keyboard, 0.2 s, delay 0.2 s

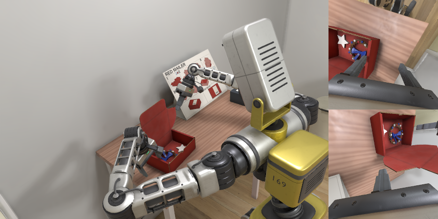R -18 688 1102, -49 79 -36, -41 -57 -71, 0. L -148 761 787, 17 96 22, -59 28 -75, 89. Base. Camera 843, -7 53 85, 99 12 0

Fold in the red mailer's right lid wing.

R> d1 s3 L> f14 w1
